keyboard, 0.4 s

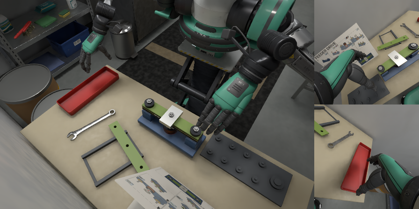R -276 586 669, 1 100 -1, -74 1 -67, 96, tips 15 -12 123, 21 106 124, 4 106 125, -13 107 122, -28 104 102. L 147 465 317, -9 99 11, 71 -1 71, 96, tips 15 12 123, 21 -106 124, 4 -106 125, -13 -107 122, -28 -104 102. Base. Camera 1542, -2 80 60, 100 3 0

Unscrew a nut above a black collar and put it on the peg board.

L> a19 f8 w17 k2 q2 l3
